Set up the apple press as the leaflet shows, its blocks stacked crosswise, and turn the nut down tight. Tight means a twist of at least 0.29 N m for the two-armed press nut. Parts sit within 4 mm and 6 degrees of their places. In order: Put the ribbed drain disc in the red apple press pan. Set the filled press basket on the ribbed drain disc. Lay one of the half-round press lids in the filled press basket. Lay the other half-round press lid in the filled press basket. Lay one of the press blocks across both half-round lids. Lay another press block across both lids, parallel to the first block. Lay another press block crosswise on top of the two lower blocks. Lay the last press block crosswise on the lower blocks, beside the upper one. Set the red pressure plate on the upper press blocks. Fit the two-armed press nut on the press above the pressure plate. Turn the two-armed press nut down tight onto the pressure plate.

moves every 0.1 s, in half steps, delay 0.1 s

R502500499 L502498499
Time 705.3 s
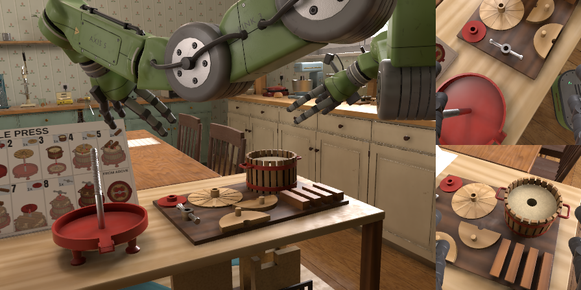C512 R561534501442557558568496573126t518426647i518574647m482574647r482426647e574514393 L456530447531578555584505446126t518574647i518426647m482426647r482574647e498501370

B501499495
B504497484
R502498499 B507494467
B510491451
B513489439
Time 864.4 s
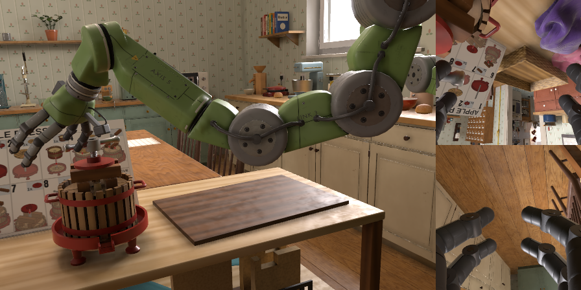C512 R624536589494591541401500485026t519479646i518521646m482521647r482479646e638513495 L409539434439575527460500409113t519565646i518436647m482436647r482564647e514530404

L468498566
L492498573
L518498571
L542498564
L563500544i500497499
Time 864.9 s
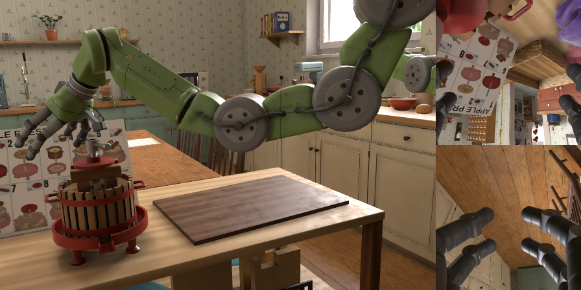C512 R623536589494591541401500485026t519479646i518521646m482521647r482479646e638513495 L408539451439574527460500408111t519565646i518438647m482436647r482564647e512527412

L574500525
L575500498
L572500474500500500500i500497499
L557502449
L540502433
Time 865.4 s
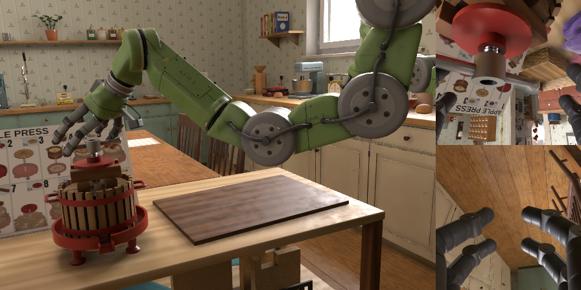C512 R624536589494591541401500485026t519479646i518521646m482521647r482479646e638513495 L426539449438574527460500408114t519565646i518435646m482436647r482564647e525535410

L514502426
L491500424
L464500433i500501500
L444500448i500503501
L431500470i500504501
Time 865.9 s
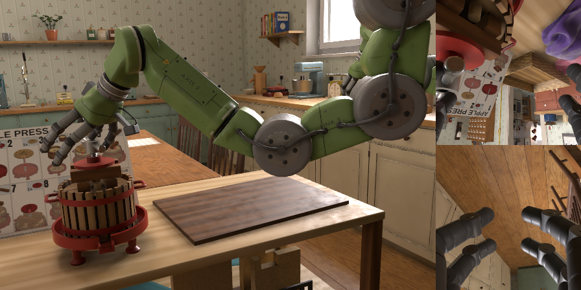C512 R624536589493591541401500485026t519479646i518521646m482521647r482479646e638513495 L422540433439574527460500408117t519565646i518431645m482436647r482564647e524535403

L427498492i500505502
L429498520i500506502
L441498543
L463498564
L485496573i500501500
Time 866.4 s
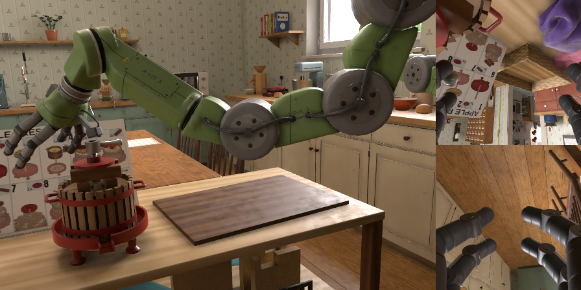C512 R623536589494591541401500485026t519479646i518521646m482521647r482479646e638513495 L405540439439575527460500408110t519565646i518438648m482436647r482564647e511527406

L513498574
L535498570i500498499
L556498552i500496499
L570500532i500495499
L577500506i500495499
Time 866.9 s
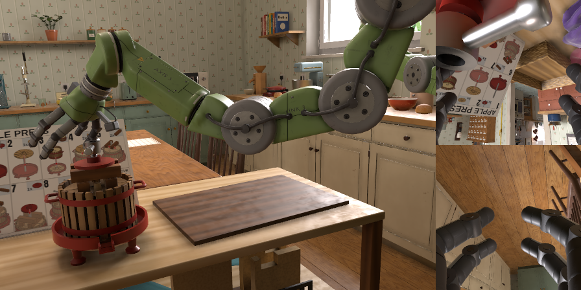C512 R623536589494591541401500485026t519479646i518521646m482521647r482479646e638513495 L414540454438574527460500408110t519565647i518439647m482436647r482564647e517530413

L576502482i500495499
Re499498503 L563502457i500496499e542534476
L545502439
L519502427i500498499
L497500423
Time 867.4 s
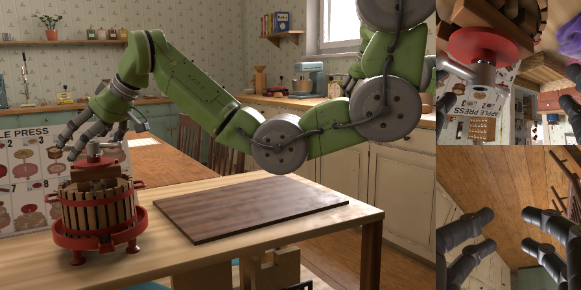C512 R624536589494591541401500485026t519479646i518521646m482521647r482479646e638513495 L428540443438574527460500408115t519565647i518433646m482436647r482564647e528537407

L473500429
L452500441i500502500
L434500464i500504501
L426498486i500505501
L428498512i500506502
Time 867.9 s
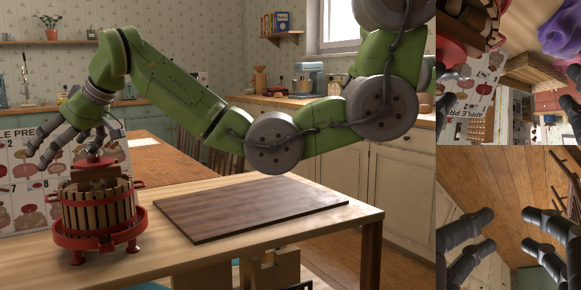C512 R624536589493591541401500485026t519479646i518521646m482521647r482479646e638513495 L415541431439574527460500409116t519565646i518432645m482436647r482564647e519533403

L437498534
L456498558i500504501
L478498572
L505498576
L529498570i500498500
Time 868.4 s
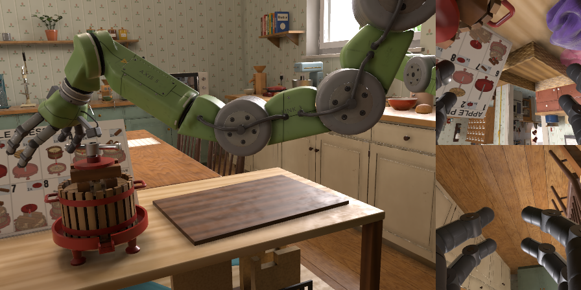C512 R623536589494591541401500485026t519479646i518521646m482521647r482479646e638513495 L405541445439574527460500408109t519565647i518440647m482436647r482564647e511527410

L551498557i500496500
L567500540
L575500516i500495499
L576500491i500496499
L567500464i500496499
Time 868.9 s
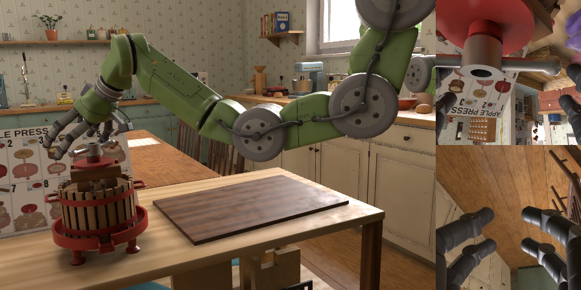C512 R624536589494591541401500485026t519479646i518521646m482521647r482479646e638513495 L421541453438574527460500408112t519565647i518436647m482436647r482564647e522533412

L551502442
L528502427
L506502423
L479502428
L457500437i500502500
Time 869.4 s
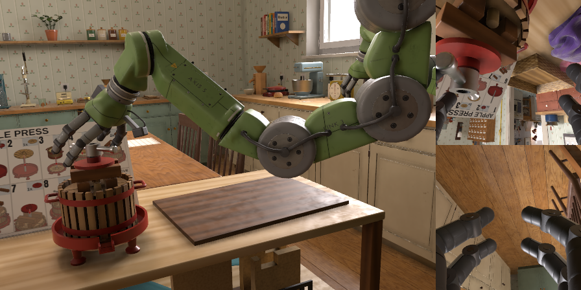C512 R624536589493591541401500485026t519479646i518521646m482521647r482479646e638513495 L426542437438574527460500408117t519565647i518431646m482436647r482564647e528537404

L438498458
L428498478i500505501
L427498506i500505501
L434500529i500505501
L450498552i500504501
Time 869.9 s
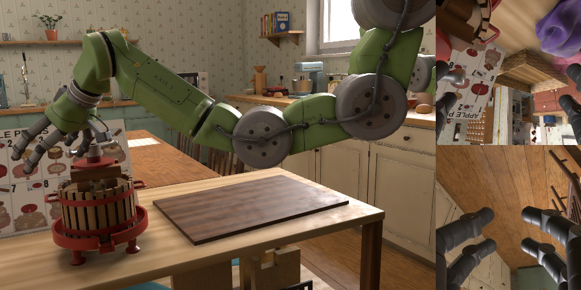C512 R623536589494591541401500485026t519479646i518521646m482521647r482479646e638513495 L409542434439574527460500409113t519565646i518436646m482436647r482564647e515530404

L471498566
L498496575
L520498575i500499500
L545498562i500497499
L561500545i500496499
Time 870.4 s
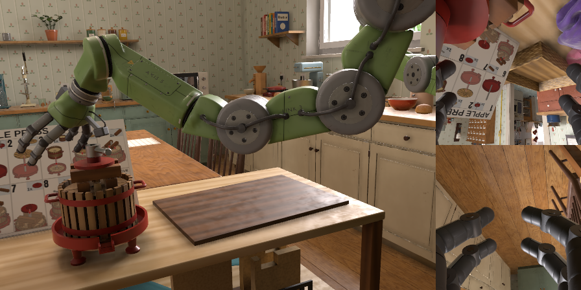C512 R623536589494591541401500485026t519479646i518521646m482521647r482479646e638513495 L409542451438574527460500408109t519565647i518440647m482436647r482564647e514528412

L565500523i500495499
L561500505i500495499
L550500492i500496499
L537500485i500497499
L526500485
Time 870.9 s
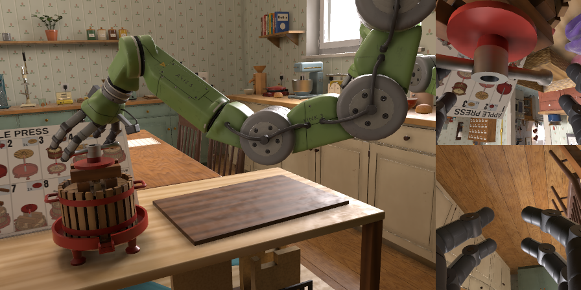C512 R624536589494591541401500485026t519479646i518521646m482521647r482479646e638513495 L422542453438574527460500408113t519565647i518436647m482436647r482564647e524534411

L516500487
L510502493
hold
hold
L503502496
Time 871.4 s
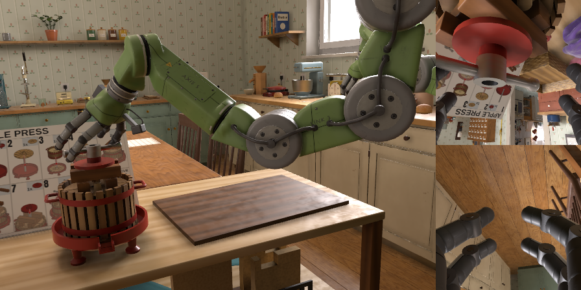C512 R624536589494591541401500485026t519479646i518521646m482521647r482479646e638513495 L424542452438574527461501408114t519565647i518435646m482436647r482564647e525534410

hold
L506504495i500499500
L510504493496504500500
L512504489
L512504487
L512506487i500501500
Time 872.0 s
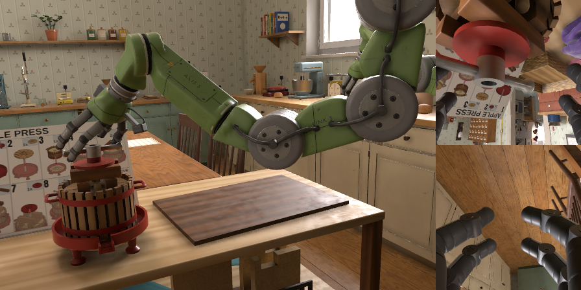C512 R624536589494591541401500485026t519479646i518521646m482521647r482479646e638513495 L426541450438574527460501408115t519565647i518433646m482436647r482564647e526535410

L510506488
L508506489
Li500502501
Li500503501
Li500504501
L503506496i500505501
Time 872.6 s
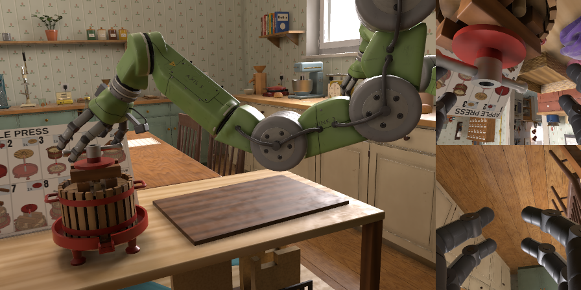C512 R624536589494591541401500485026t519479646i518521646m482521647r482479646e638513495 L427541449438574527461501408116t519565647i518433646m482436647r482564647e527535409

L498498505
L490488512i500505501
L485472510497500499500i500505501
L482462500498496496500i500501501
L492468466497490490500i500499500
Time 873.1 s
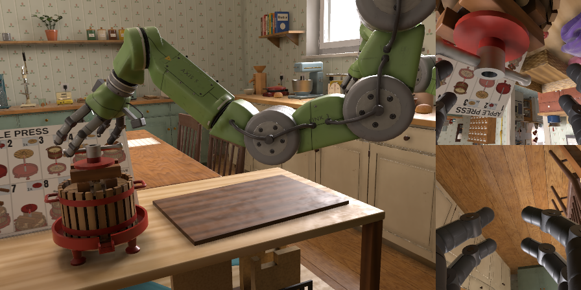C512 R624536589494591541401500485026t519479646i518521646m482521647r482479646e638513495 L424537451439575526461500408111t519565647i518438647m482436647r482564647e523531411

L502480429498484487500i500498500
L511494402499480485500
L515506393499480485500
L515514393498480487500
L515520393498480487500
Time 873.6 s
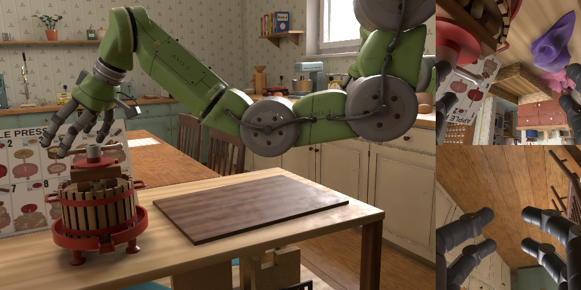C512 R624536589494591541401500485026t519479646i518521646m482521647r482479646e638513495 L426536428446582516477503403112t519565647i518436647m482436647r482564647e522528404

L514524396496480488500
L514526396496480488500
L514526396496480488500
L516528395497480490500
L517526397495480491500
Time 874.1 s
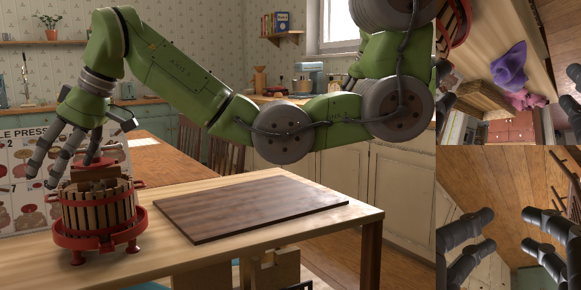C512 R624536589494591541401500485026t519479646i518521646m482521647r482479646e638512495 L430543401452588505494502400112t519565647i518436647m482436647r482564647e525529396

L517528397495480491500
L515526401496480493500
L513526406496482493500
L512520427497484495500
L509514448498488496500
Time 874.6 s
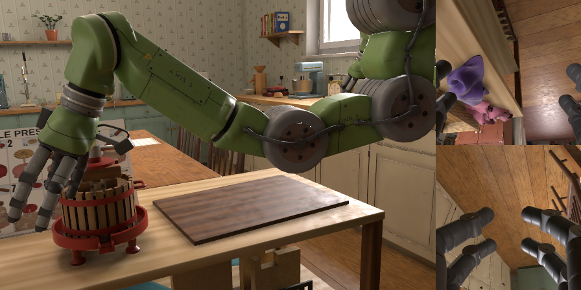C512 R623536589494591541401500485026t519479646i518521646m482521647r482479646e638512495 L433550377458591495510500401112t519565647i518436647m482436647r482564647e526531389

L504506473
hold
L502498499
hold
hold
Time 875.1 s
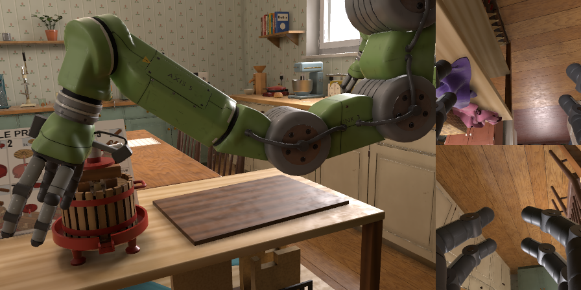C512 R623536589494591541401500485026t519479646i518521646m482521647r482479646e638513495 L433551374459591494513499401112t519565647i518436647m482436647r482564647e526531388

hold
hold
hold
hold
hold
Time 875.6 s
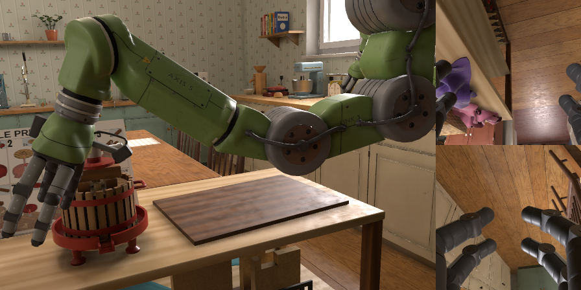C512 R623536589494591541401500485026t519479646i518521646m482521647r482479646e638513495 L433551374459591494513499401112t519565647i518436647m482436647r482564647e526531388

hold
hold
hold
hold
hold
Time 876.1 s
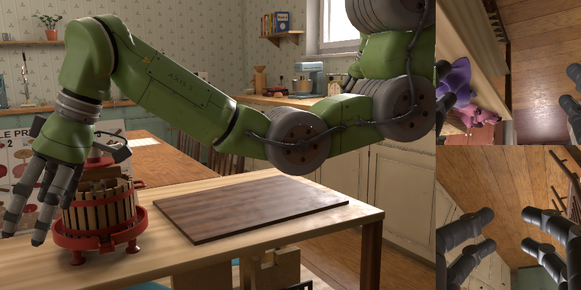C512 R623536589494591541401500485026t519479646i518521646m482521647r482479646e638513495 L433551374459591494513499401112t519565647i518436647m482436647r482564647e526531388

done
